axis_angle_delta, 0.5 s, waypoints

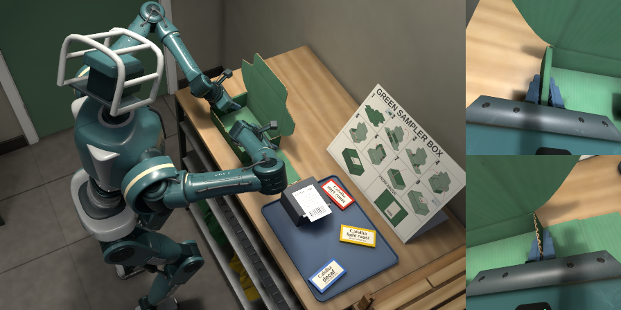R 517 -96 22, 65 0 -76, -1 -100 0, 2. L 487 125 32, 65 -3 -76, -3 -100 1, 16. Base. Camera -161 -985 1490, 30 51 -81, 88 -47 3

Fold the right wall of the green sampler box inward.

right position: -0.8 -0.3 2.8; rotation: 0.36 -0.73 -0.58 0.9; gripper: 1.8
left position: 0.2 0.4 -0.1; rotation: 0.16 -0.82 -0.55 1.2; gripper: 0.8
base: 0.0 0.0 0.0
